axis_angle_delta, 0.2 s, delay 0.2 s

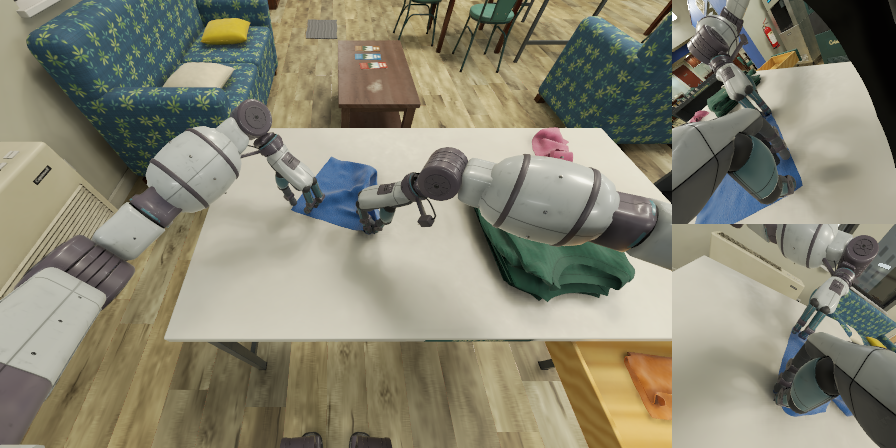R 602 -98 827, -1 1 -100, 40 91 0, 0, tips 21 48 154, 31 63 155, 6 61 155. L 678 101 832, -1 -2 -100, 42 91 -2, 28, tips 22 -34 153, 30 -82 155, 6 -82 154. Base. Head 0 55. Camera 191 0 1426, 57 0 -82, 0 -100 0

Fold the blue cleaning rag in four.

right position: 0.0 0.0 0.0; thumb: 0.2 2.1 -0.7; index: -0.2 -1.3 -0.5; middle: 0.0 -0.6 -0.4
left position: -0.2 0.1 -0.6; rotation: 0.00 0.04 1.00 0.6; gripper: 2.8; thumb: 0.0 0.0 0.0; index: 0.0 0.0 0.0; middle: 0.0 0.0 0.0
base: 0.0 0.0 0.0
head: 0.0 -0.1
